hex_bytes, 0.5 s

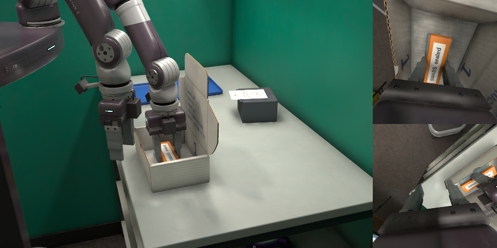R -157 444 826, -1 100 0, 22 0 98, 60. L -68 547 972, 0 100 0, 96 0 28, 41. Base. Camera 585, -2 43 90, 100 4 0

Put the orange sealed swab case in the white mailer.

8008008008008008005B77FA80183480080080063E800800800
